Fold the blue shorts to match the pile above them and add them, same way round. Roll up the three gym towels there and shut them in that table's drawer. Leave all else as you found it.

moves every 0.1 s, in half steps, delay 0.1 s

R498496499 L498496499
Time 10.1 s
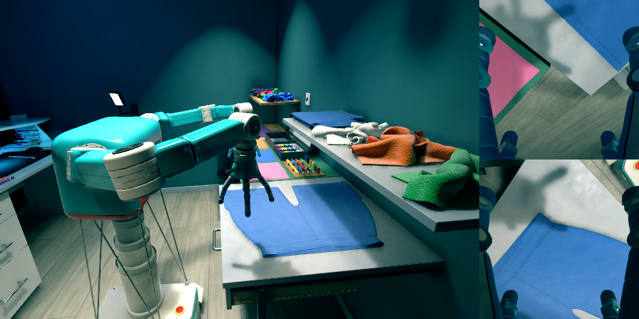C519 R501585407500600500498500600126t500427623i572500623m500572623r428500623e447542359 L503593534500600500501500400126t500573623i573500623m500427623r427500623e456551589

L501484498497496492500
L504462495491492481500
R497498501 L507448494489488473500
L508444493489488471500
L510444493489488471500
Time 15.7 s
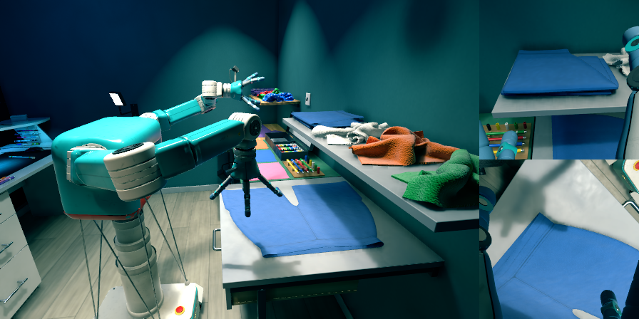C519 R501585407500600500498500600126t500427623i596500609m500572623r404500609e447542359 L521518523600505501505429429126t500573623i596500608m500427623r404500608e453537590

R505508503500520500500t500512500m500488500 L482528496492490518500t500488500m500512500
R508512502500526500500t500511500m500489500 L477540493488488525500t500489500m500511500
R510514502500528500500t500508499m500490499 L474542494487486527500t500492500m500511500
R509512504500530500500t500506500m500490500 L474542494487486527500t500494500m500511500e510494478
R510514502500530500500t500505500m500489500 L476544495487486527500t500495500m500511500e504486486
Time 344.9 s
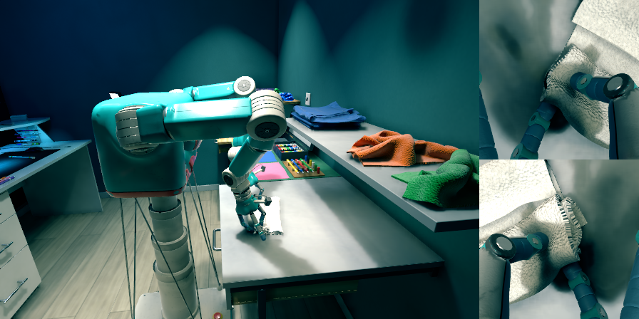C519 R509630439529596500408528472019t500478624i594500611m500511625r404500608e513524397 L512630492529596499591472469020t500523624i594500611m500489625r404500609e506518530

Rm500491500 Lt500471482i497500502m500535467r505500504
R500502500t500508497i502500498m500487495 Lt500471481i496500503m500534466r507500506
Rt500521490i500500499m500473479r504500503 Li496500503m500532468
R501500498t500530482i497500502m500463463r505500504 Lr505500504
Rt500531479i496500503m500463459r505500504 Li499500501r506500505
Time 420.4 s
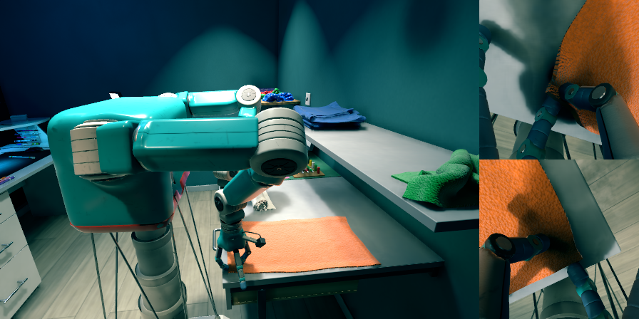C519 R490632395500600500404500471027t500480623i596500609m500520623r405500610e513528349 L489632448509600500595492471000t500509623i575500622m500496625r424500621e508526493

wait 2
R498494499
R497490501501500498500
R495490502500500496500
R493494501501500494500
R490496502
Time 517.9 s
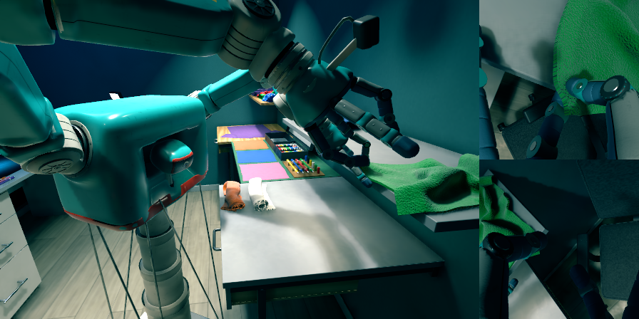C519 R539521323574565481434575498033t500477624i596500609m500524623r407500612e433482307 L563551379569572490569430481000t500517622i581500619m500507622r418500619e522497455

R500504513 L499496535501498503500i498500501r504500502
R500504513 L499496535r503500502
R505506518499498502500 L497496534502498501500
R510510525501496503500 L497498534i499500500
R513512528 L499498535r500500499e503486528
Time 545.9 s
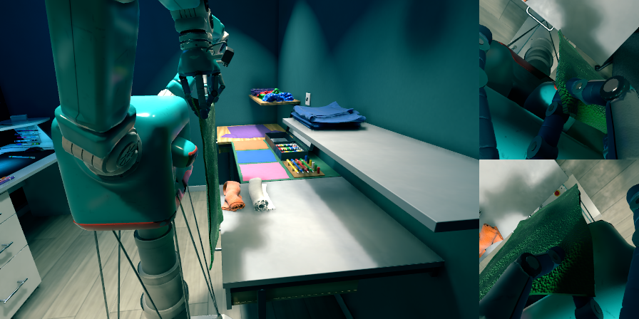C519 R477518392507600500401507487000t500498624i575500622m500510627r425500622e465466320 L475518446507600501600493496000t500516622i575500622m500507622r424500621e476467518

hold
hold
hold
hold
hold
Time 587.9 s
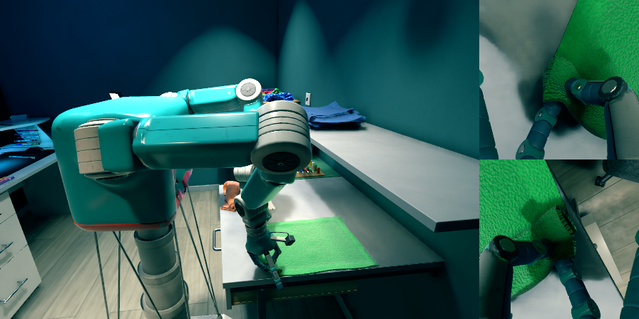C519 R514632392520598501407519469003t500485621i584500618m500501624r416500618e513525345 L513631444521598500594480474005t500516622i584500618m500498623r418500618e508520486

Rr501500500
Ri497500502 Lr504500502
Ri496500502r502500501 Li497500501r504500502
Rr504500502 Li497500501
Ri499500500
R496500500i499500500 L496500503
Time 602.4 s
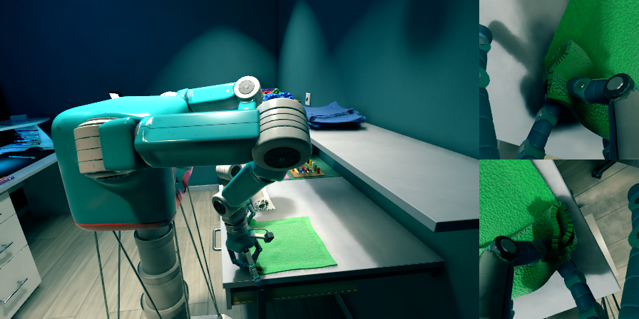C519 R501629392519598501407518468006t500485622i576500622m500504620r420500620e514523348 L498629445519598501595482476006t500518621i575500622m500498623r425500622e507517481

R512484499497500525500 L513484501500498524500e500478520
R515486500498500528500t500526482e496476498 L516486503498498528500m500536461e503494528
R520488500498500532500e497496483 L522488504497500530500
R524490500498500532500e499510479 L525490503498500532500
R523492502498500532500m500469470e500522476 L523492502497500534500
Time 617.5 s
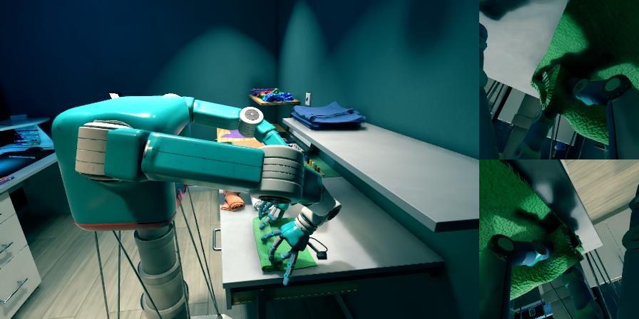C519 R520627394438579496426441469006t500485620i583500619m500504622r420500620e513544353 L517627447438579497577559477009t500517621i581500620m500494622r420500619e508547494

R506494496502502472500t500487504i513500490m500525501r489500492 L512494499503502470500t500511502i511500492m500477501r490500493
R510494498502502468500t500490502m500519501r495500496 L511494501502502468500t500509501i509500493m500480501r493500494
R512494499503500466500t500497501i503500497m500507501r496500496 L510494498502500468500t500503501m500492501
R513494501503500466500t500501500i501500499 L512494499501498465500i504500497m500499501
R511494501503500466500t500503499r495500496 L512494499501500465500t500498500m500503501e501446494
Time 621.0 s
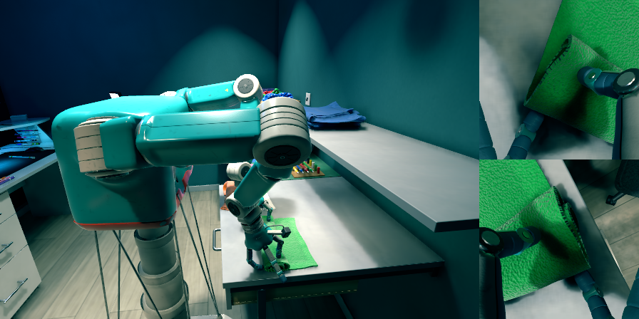C519 R517630395534594502411533468047t500470623i596500609m500530623r404500608e514524350 L515629447534594501591468475047t500530623i596500608m500470624r404500608e507515480

Rt500500501
hold
Rt500503501m500496500 Lt500496500m500505500
Rt500505500m500495500 Lt500495500m500506500
Rt500506500m500495500 Lt500495500m500506500
Rt500506500m500495500 Lt500494500m500506500
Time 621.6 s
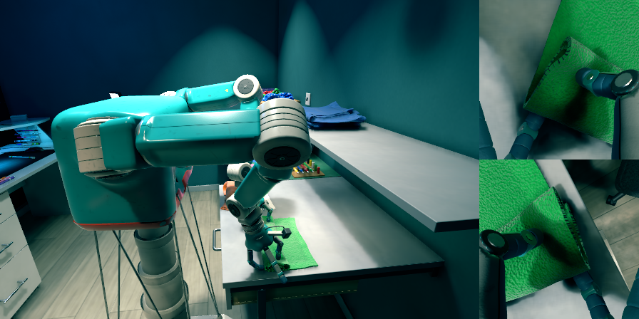C519 R517630395534594502411533468040t500474623i596500609m500527623r404500608e514524350 L515630447534594501591467475041t500528624i596500608m500474624r404500608e507516480

Rt500506500m500495500 L498500499t500494500m500506500
R498500499t500506500m500495500 Lt500493499m500506499
Rt500507499m500494500 L497502501t500493499m500506499
R498502499t500507499m500494500 Lt500498499m500506500
Rt500507499m500494500 Lm500505500
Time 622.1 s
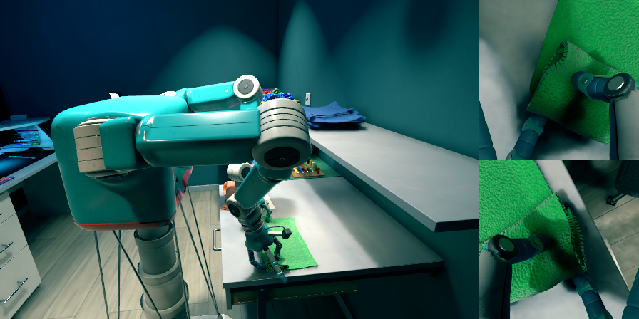C519 R517630395534594502411533468027t500480624i596500609m500521624r404500608e514524350 L515630447534594501591467475028t500523624i596500608m500482623r404500608e507516480

Rt500502499m500493499 Lm500505500
R500500500m500493499 Lm500506499
Rm500493499 L500502500m500506500
Rm500493499 Lm500505500
R500502500m500493499 Lm500506500
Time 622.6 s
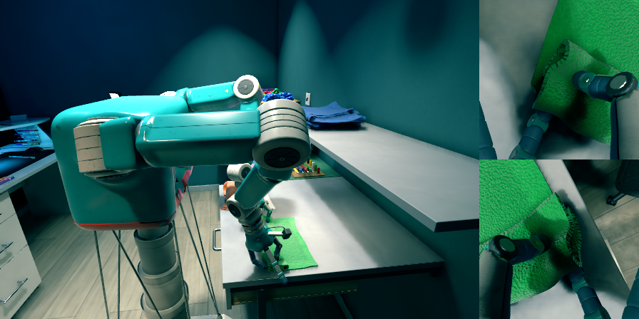C519 R517630395534594502411533468021t500481624i596500609m500515624r404500608e514525350 L515630447534594501591467475023t500524624i596500608m500488624r404500608e507516480

Rt500502499m500492499 Lm500506499
Rm500492498 Lm500507499
Rt500508497m500488494 L499502502m500508501
Rt500520490i496500503m500474482r504500503 Lm500508501
Rt500529482i495500504m500464468r505500504 Lm500509499
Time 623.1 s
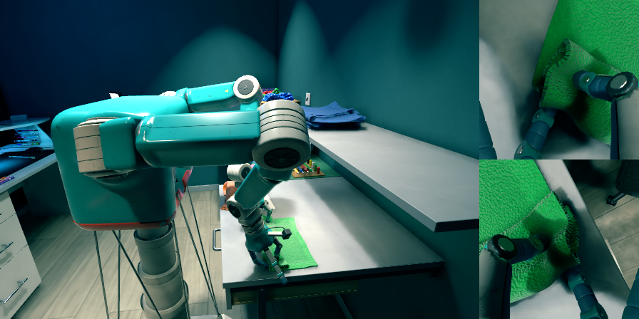C519 R517631395534594502411533468015t500480624i596500609m500509623r404500609e514525350 L515630447534594501591467475018t500525624i596500608m500494626r404500608e507516480

Rt500530479i495500504m500465466r505500504 Lt500486494i499500501m500520485r501500501
R499504497t500529480i495500504m500467469r505500504 Lt500474487i496500503m500532469r503500503
Ri495500504m500468469r505500504 Lt500468480i494500505m500537456r505500504
Ri494500504r506500504 Li495500504m500534462r505500504
Ri494500504r506500504 Lt500472483i495500504m500533464r505500504
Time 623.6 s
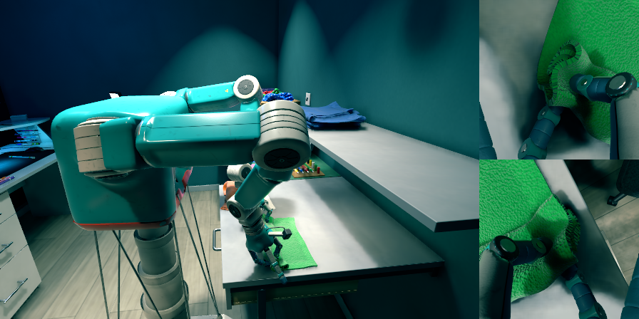C519 R517631395534594503411533468009t500483622i588500615m500505621r412500615e514525350 L515630447534594501591467475006t500521622i592500612m500502622r407500611e507516480

Ri494500504r506500504 Li495500504r505500504
Ri494500503r506500503 Li494500504r506500504
Ri495500503r506500503 Li494500504r506500504
Ri496500502r506500503 Li496500502r506500504
Ri496500502r505500502 Li496500502r506500503
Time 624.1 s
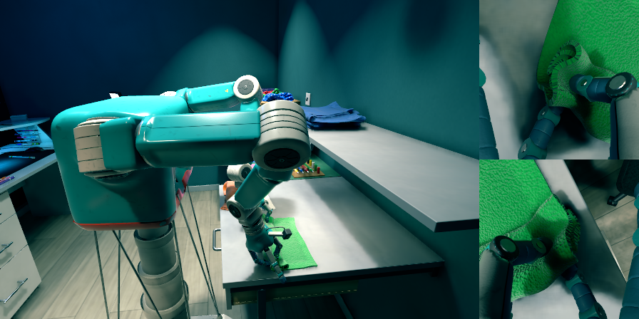C519 R517631395534594503411534468009t500483622i580500620m500505621r420500619e514525350 L515630447534594501591467475006t500521622i584500618m500502622r415500617e507516480

Rr504500502 Li496500502r506500503
Li495500502r506500503
R499504497i498500501 Li496500502r505500503
Li496500502
hold
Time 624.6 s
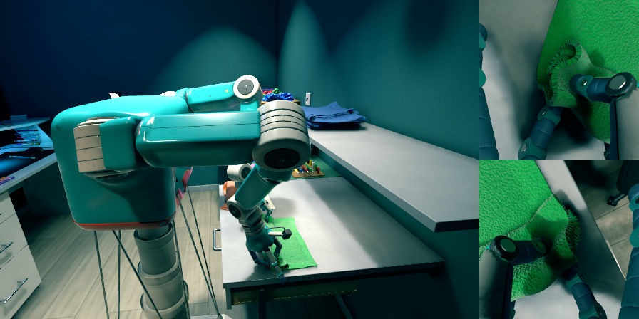C519 R517631395534594503411534468009t500483622i576500622m500505621r424500622e514525350 L515630447534594501591467475006t500521622i578500621m500502622r422500621e507516480

Li498500501
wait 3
R487490494497502505500 L487492500500498504500
R475478493497502507500 L475482497501496507500
R469472490497500507500 L469476496500496509500
R468472492498500508500 L469476496498498508500
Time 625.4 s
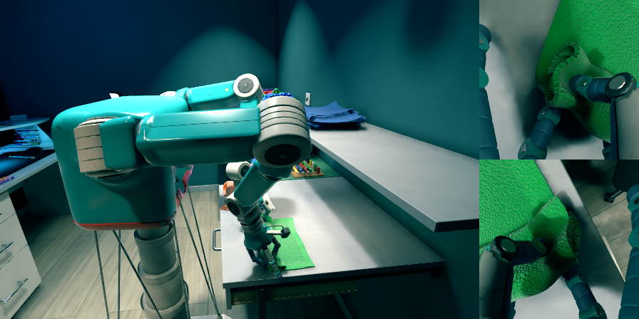C519 R515629394532595501410531468008t500484622i576500622m500505621r424500622e514523350 L512628446532595501592469476006t500521622i576500622m500502622r424500622e507515480

R460488495 L461490499500498504500e497494492
R451506497498500504500 L451506501501498503500e500512487
R445514499 L446512501501498503500e502524490
R449512500500500504500 L448512502500500504500e502526492
R471500500498500514500 L472502503500500513500e501500503
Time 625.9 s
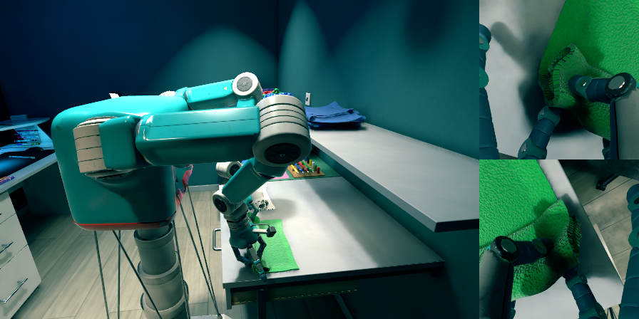C519 R503628393527596500409526468008t500484622i576500622m500505621r425500622e514524351 L501627446528596501594473477005t500520622i576500622m500502622r424500622e506515478

R495490497497500525500 L496490503500498524500e499476513
R510484498498500528500 L509484504499498530500e496464514
R512484499497502530500 L512484503499500530500e496472514
R516486499498502532500 L519486502499498530500e504492533
R521488499497500534500e497486488 L523490502498498532500m500533463e515520567
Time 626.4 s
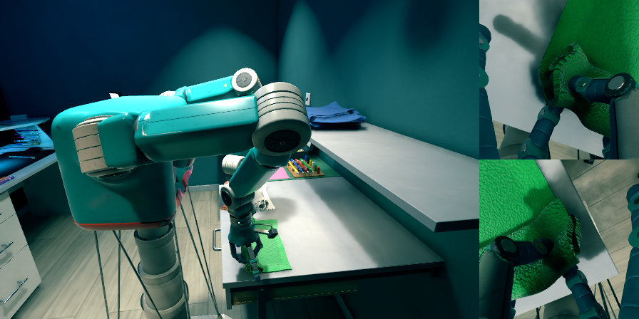C519 R501626393507600499405506468008t500485622i576500622m500506621r425500622e513517351 L498626446507600501597494477005t500520621i576500622m500501622r424500622e506510480

R524490500497500534500e499514469 L522490504497500534500
R523492502499500535500t500526482 L522492504499500535500
R522492501500500533500 L522494504498500532500t500475484
R522496501499500530500 L522496506498500532500
R522498501499500530500 L522498506499500530500
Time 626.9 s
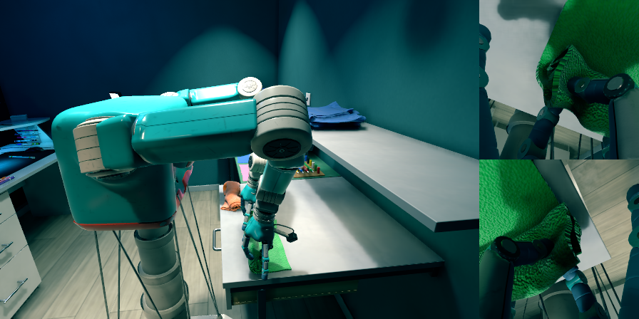C519 R506624394475597498408476469008t500485622i576500622m500506621r425500622e513520345 L503624446476597499594523477005t500519621i576500622m500500623r424500622e509520497

R522498501499500530500 L522500504499500530500
R522502501498500528500 L522502504500500529500
R522504501497498525500 L522506504499500526500
R522504501497498525500 L522506504500498524500
R522506501499500526500e502542529 L522506504500498524500
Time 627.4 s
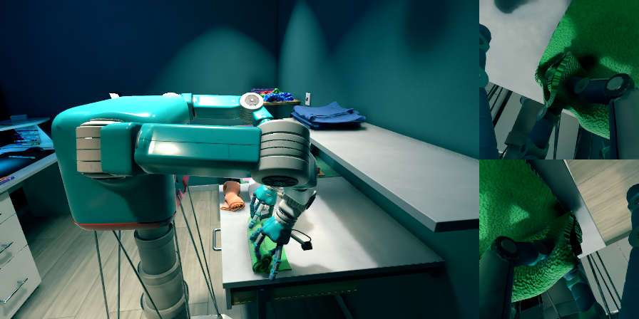C519 R511624394450587496418452469007t500485621i576500622m500506621r425500622e513533346 L509624447450587498584548476005t500518621i576500622m500500623r424500622e510535500

R524510500499500526500m500467468e499550535 L525510503499500526500m500535462
R526512501498500523500e496562536 L524514505499500526500
R515508500500500515500 L514508502500500515500
hold
hold
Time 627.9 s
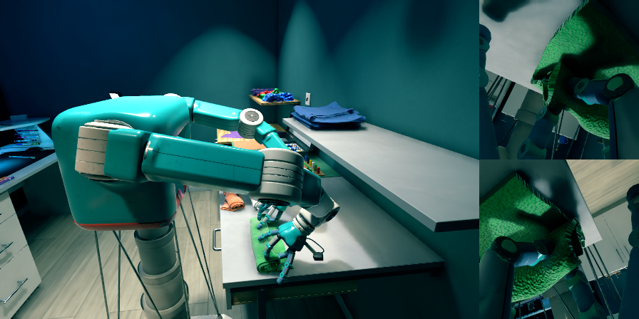C519 R517627395433574496431435469007t500486621i576500622m500506622r425500622e513546353 L514627447432574497572565476005t500518620i576500622m500500623r424500622e508548493

hold
hold
R504496497501500489500t500522485i502500499m500470472r498500499 L504496502501500489500t500479488i501500499m500531468r498500499
R507492494501500478500t500509494i510500495m500488489r491500495 L508494502501500478500t500490496i509500495m500511487r490500495
R509492495502502472500t500493501i514500492m500512500r486500492 L511494501502500472500t500505501i515500492m500484498r488500493
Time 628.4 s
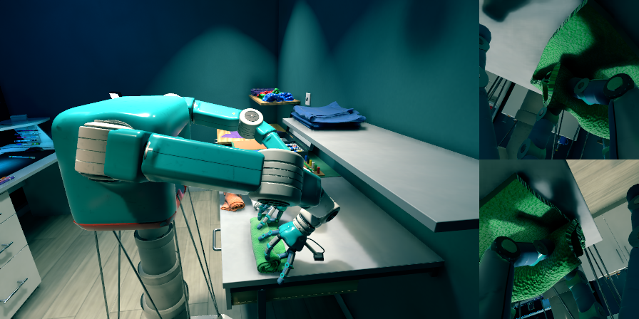C519 R517627395435576496429437469008t500486621i576500622m500506622r424500622e513545352 L515627447435576497574563476005t500518620i576500622m500499623r424500622e508547494

R511494494502502472500t500487502i517500488m500521502r484500490 L511494501502500472500t500510502i514500492m500474500r484500489
R513494495501500470500t500487502m500522502r487500491e501456483 L513494501503500470500t500512503i511500492m500474501
R513494500501500465500t500490501i508500494m500518501 L513494500503500466500t500509502i507500494m500477501r491500493
R513494501501500465500t500497500m500506500r496500496 L513494500501500465500t500502501m500489500
R513494500503500466500t500501500m500500501r498500498 L513494500501500465500t500499500i502500498m500499500r497500497
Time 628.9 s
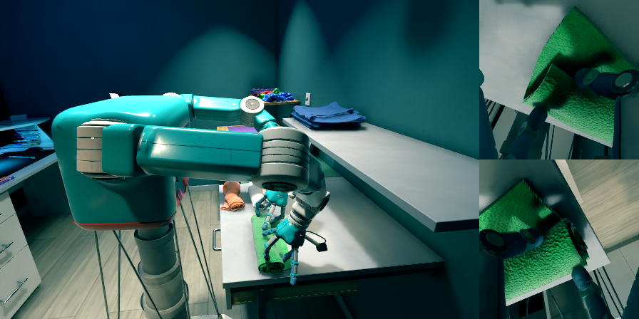C519 R522626394459591497414460469044t500471623i595500610m500529623r406500610e513534346 L519626447458591499589540477044t500529623i592500612m500472623r407500611e510535498

R513492500502500468500 L513492500503500466500m500504501
R511492501502500468500m500497500 L510492498502500468500
R509492500502500468500e497458505 L509492500501500470500i502500498
R507492499503500470500e499460513 L507490499500500471500m500502500
R504492500501500483500 L504492500500500482500
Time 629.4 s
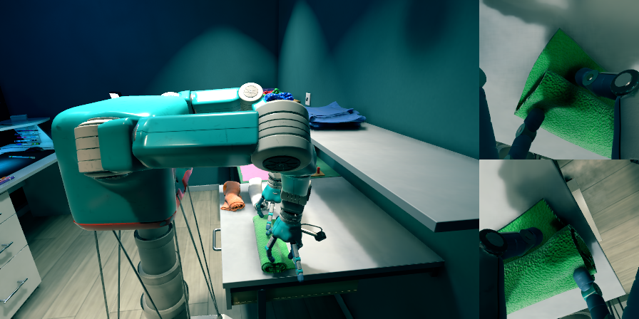C519 R526625394489599499406489468043t500472623i596500608m500528623r404500608e513523345 L524625447488599500597511477044t500528623i591500613m500471623r404500608e509523497

R502494501501500494500 L501496498501500494500i504500497
hold
R498498499
R496494498499500497500 L497492501499500497500i503500497
R494470499500500487500 L494466499500500485500i503500497
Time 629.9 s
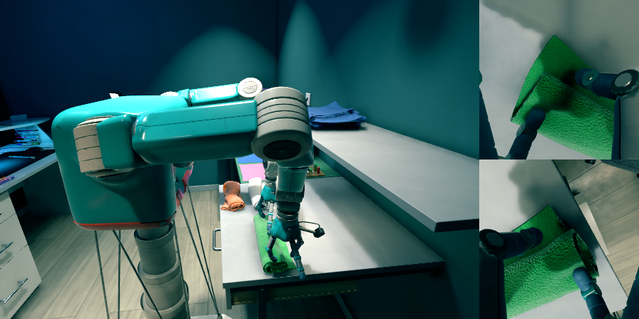C519 R527625394496600500405497468043t500472623i596500608m500528623r404500608e513520346 L524625447496600500597504477043t500528623i593500611m500472623r404500608e509519494

R487448500501498474500 L487446499502502472500i503500497
R465460499500498467500 L465458499502502468500e477424454
R444486498500500467500 L442484502502500468500e486464465
R438498500502500468500 L435498503502500468500e497498479
R444498502504500469500 L443500500501498470500
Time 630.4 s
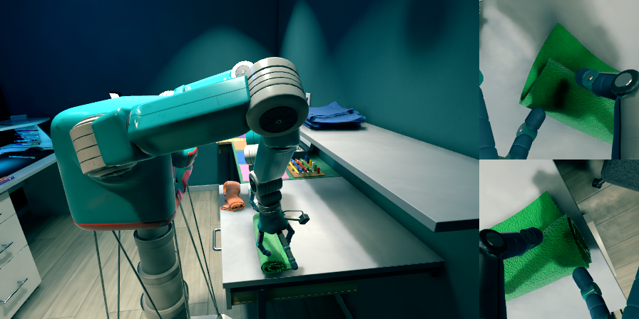C519 R520617394519598500407518467042t500472623i596500608m500528623r404500608e511509348 L518617447520598502595481476043t500528623i593500611m500472623r404500608e505505487

R465496504503502479500 L464498496499498479500
R488496503502502492500
hold
hold
R500510500500500496500t500497500m500503500 L499508497502502496500t500503500m500497500
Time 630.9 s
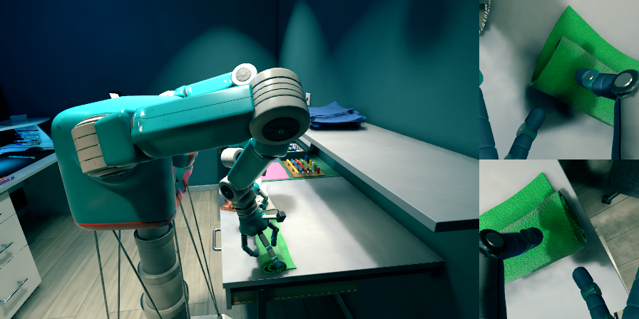C519 R513617394534594501411533468042t500472623i596500609m500528623r404500608e512513349 L511617447535594501591467477043t500528623i593500611m500472623r404500608e506507485

R499520502502498492500 L500520500501502494500
R500526504502498492500 L500526500502502492500
R502524505502500492500 L500524500502502492500e503528484
R501524503 L503526499
R504526500499500502500 L506526501499500502500
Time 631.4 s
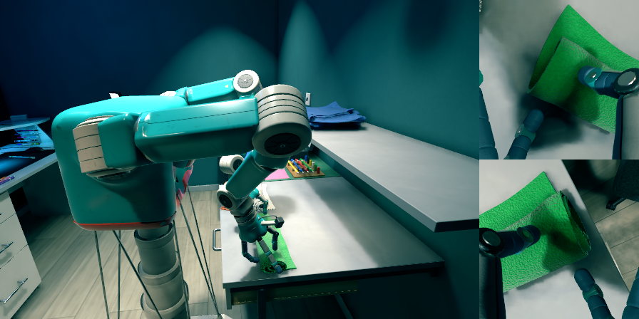C519 R514623395540592502413538468048t500469623i596500609m500530623r404500608e513520350 L511623447540592502589462475048t500531623i593500611m500469623r404500608e507513482

R509528500500500504500 L509526500500500504500
R508526502500500504500 L508524502500500504500
R503514499 L503514499
hold
Rt500501500
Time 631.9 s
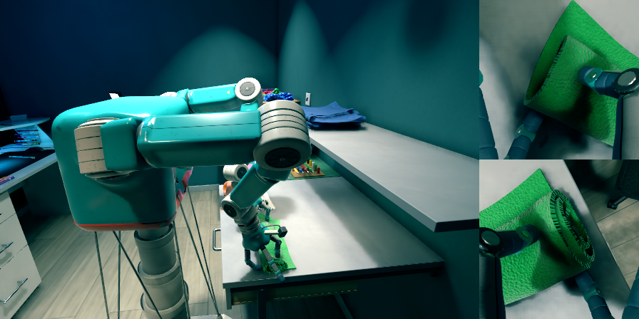C519 R515630395538593502412536468049t500468623i596500609m500530623r404500608e514525351 L513629447537593502590464475048t500531623i593500611m500469623r404500608e508519483

Rt500502499
Rt500505499m500496500 L500498500t500495500m500505500
Rt500506500m500495500 Lm500506500
Rt500505500m500495500 Lt500495500m500506500
Rt500505500m500495500 Lt500494500m500506500
